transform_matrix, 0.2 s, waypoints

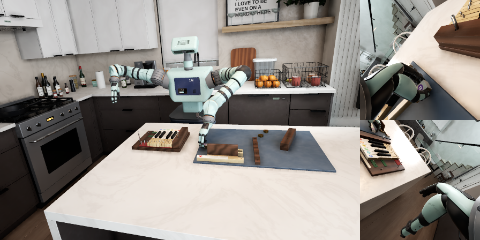R 408 -391 1121, 0 0 -100, 97 25 0, 81, tips 13 -10 103, 20 89 104, 5 90 105. L 612 215 936, 1 0 -100, -99 13 -1, 18, tips 13 -24 104, 20 -54 105, 6 -55 105. Base. Camera 1664 453 1450, -90 -30 -33, -29 95 -8
right matrix: -0.252 0.968 0.000 0.408 0.968 0.252 0.000 -0.391 0.000 0.000 -1.000 1.121; gripper: 0.081; thumb: 0.013 -0.010 0.103; index: 0.020 0.089 0.104; middle: 0.005 0.090 0.105
left matrix: -0.130 -0.991 0.010 0.612 -0.991 0.130 -0.002 0.215 0.001 -0.010 -1.000 0.936; gripper: 0.018; thumb: 0.013 -0.024 0.104; index: 0.020 -0.054 0.105; middle: 0.006 -0.055 0.105
base: 0.000 0.000 0.000

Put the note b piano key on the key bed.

right matrix: -0.252 0.968 0.000 0.408 0.968 0.252 0.000 -0.392 0.000 0.000 -1.000 1.121; thumb: 0.012 -0.010 0.103; middle: 0.006 0.090 0.105
left matrix: -0.134 -0.991 0.004 0.610 -0.991 0.134 -0.003 0.215 0.003 -0.004 -1.000 0.936; gripper: 0.003; thumb: 0.013 -0.027 0.104; index: 0.020 -0.053 0.105; middle: 0.006 -0.053 0.105
